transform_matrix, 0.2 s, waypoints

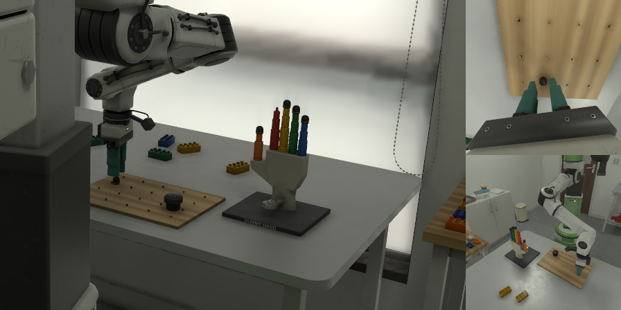R 867 148 48, 0 0 -100, -100 9 0, 27. Base. Camera -857 -365 651, 95 12 -29, 15 -99 6
matrix: -0.089 -0.996 -0.002 0.867 -0.996 0.089 0.003 0.148 -0.003 0.003 -1.000 0.048; gripper: 0.027
base: 0.000 0.000 0.000

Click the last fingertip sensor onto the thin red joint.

matrix: -0.089 -0.996 0.001 0.867 -0.996 0.089 0.001 0.148 -0.001 -0.001 -1.000 0.032
